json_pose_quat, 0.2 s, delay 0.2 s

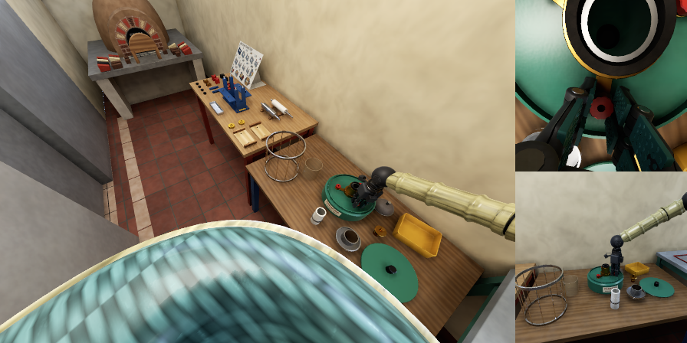R 760 -69 814, 0 0 -100, 58 -81 0, 22. Base. Camera 106 49 1622, 46 40 -79, 66 -75 0
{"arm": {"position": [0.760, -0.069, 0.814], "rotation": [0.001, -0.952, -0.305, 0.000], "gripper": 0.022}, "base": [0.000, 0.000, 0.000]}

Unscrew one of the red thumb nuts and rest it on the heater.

{"arm": {"rotation": [0.001, -0.758, -0.652, 0.000], "gripper": 0.015}}
